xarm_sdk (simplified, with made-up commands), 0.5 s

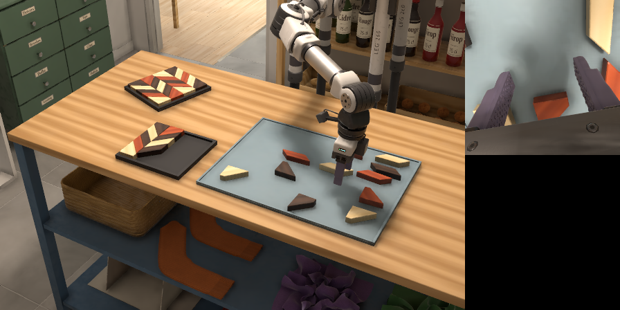R 813 307 67, 0 -8 -100, -100 -6 0, 64. Base. Camera 2058 729 1009, -71 -43 -56, -50 86 -2
arm.set_servo_cartesian([812.8, 307.4, 66.9, 179.9, -4.5, -86.8])
arm.set_gripper_position(494)
base.move(0.0, 0.0, 0.0)

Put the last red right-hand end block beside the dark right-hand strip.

arm.set_servo_cartesian([812.8, 307.2, 67.0, 179.9, -4.5, -86.8])
base.move(0.0, 63.9, 0.1)
